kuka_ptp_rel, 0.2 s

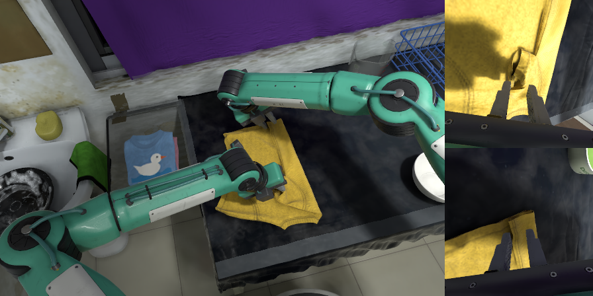R joints 92 -9 -124 44 -82 93 53, 708 -26 798, -2 -50 -86, -3 -86 50, 22. L joints 84 39 -101 117 83 -50 -106, 490 32 806, 4 -49 -87, -8 -87 49, 25. Torso joints 541. Base. Camera 205 209 1536, 52 -9 -85, -25 -97 -6

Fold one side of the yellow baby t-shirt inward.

R: PTP_REL {A1 1.20, A2 0.11, A3 0.66, A4 0.76, A5 0.40, A6 0.78, A7 0.20}
R: GRIP(25.7)
L: PTP_REL {A1 1.02, A2 1.50, A3 0.79, A4 0.77, A5 1.89, A6 -0.99, A7 -1.23}
